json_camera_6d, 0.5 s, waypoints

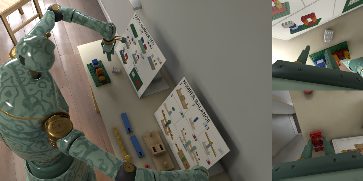R 250 467 1317, 3 60 80, -42 -72 55, 31. L -151 -208 1755, 2 59 81, -25 79 -56, 48. Base. Camera 1374, -2 -60 -80
{"right": {"position": [0.250, 0.467, 1.317], "rotation": [-0.905, 0.354, -0.235, -0.424, -0.720, 0.549], "gripper": 0.031}, "left": {"position": [-0.151, -0.208, 1.755], "rotation": [0.967, 0.195, -0.163, -0.254, 0.787, -0.562], "gripper": 0.048}, "base": [0.000, 0.000, 0.000]}

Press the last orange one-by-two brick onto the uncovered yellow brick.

{"right": {"position": [0.232, 0.387, 1.248], "rotation": [-0.727, 0.560, -0.397, -0.687, -0.573, 0.448], "gripper": 0.000}, "left": {"position": [-0.151, -0.208, 1.755], "rotation": [0.967, 0.195, -0.164, -0.254, 0.787, -0.562], "gripper": 0.048}, "base": [0.000, 0.000, 0.000]}
